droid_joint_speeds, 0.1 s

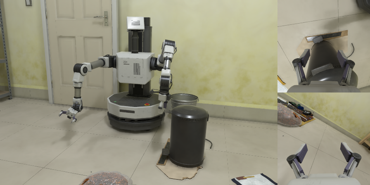R joints 92 14 85 159 -79 -28, 716 -330 263, 99 11 -8, 14 -85 50, 96. L joints 125 18 82 -10 -51 72, 582 370 360, -15 -7 -99, -97 19 14, 82. Torso joints 99. Camera 2243 675 930, -93 -27 -25, -28 96 1

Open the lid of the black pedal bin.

[0.00, 0.00, 0.00, 0.00, 0.00, 0.00, 0.00, -0.11, -0.25, -0.24, -0.27, -0.40, -0.24, 0.15, 0.000]
